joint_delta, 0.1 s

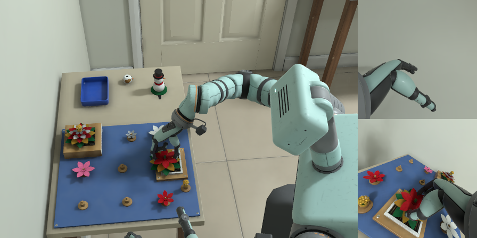R joints 68 50 -30 122 89 -100 85, 532 -74 845, -10 27 -96, 94 35 0, 27, tips 13 11 104, 13 66 105, 5 37 59. L joints 41 74 61 135 -147 96 -90, 410 364 1248, 77 -62 14, -59 -79 -18, 81, tips 13 10 103, 18 -89 104, 3 -90 105. Torso joints 97. Camera 280 731 1917, 17 -66 -73, -96 -26 1

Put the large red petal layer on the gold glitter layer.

R499500501499499501498496t500503500i500497500m500500500 Lm500500500
